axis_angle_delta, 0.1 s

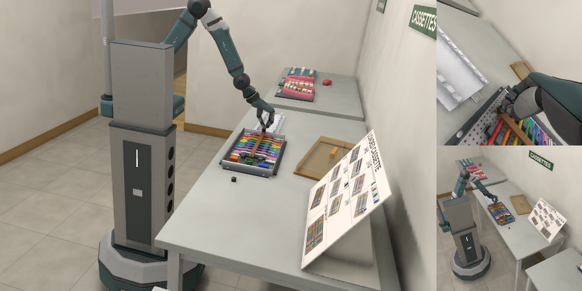R 150 -490 63, 1 -6 -100, 15 -99 6, 0, tips 15 45 121, 21 53 125, 4 46 123. Base. Camera -1438 -691 656, 88 23 -41, 28 -96 7

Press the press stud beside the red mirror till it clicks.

position: 0.0 0.1 0.3; rotation: 0.89 0.45 0.01 0.4; thumb: 0.0 -0.2 0.1; index: -0.1 -0.5 -0.2; middle: 0.0 0.2 0.2
base: 0.0 0.0 0.0
